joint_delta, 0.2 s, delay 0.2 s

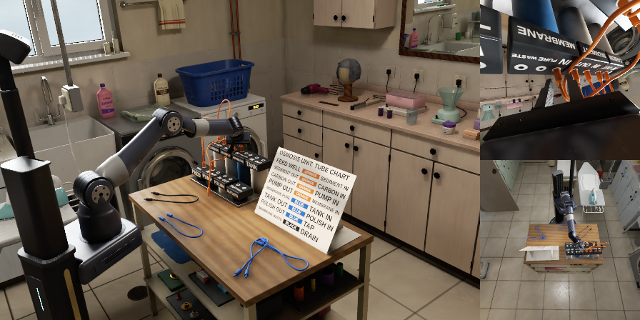R joints 18 68 35 42 46 -62, 828 -139 201, 68 28 -67, -38 92 0, 28. Torso joints 531. Base. Camera -859 -1200 935, 78 50 -37, 51 -86 -6

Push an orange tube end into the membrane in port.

R524418636539474431501 B500500500
